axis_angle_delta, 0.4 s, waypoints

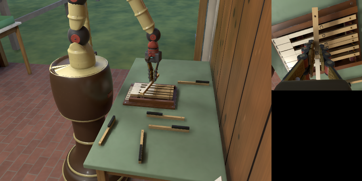R 460 110 935, 0 0 -100, 100 -9 0, 11. Base. Camera 832 -1145 1640, -31 80 -52, 94 35 -3

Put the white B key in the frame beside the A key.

position: 2.4 -4.6 0.0; rotation: -0.01 0.01 -1.00 33.3; gripper: 0.0
base: 0.0 0.0 0.0
